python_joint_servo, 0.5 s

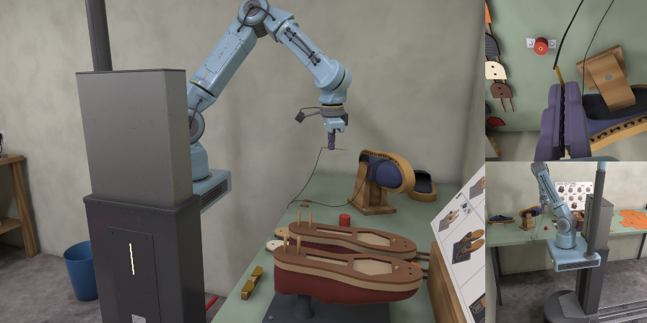R joints 45 34 -49 113 24 58 -58, 150 -448 1033, 8 -1 -100, 95 29 7, 2. Torso joints 582. Base. Camera -826 -557 1222, 90 36 -24, 37 -93 -2
arm.servo_j([0.781, 0.592, -0.850, 1.976, 0.425, 1.010, -1.018])
arm.gripper.move(0.002)
torso.move(0.582)
base.move(0.000, 0.000, 0.000)

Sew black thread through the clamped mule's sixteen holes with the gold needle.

arm.servo_j([1.222, 0.749, -0.574, 1.635, 0.449, 1.267, -1.469])
arm.gripper.move(0.000)
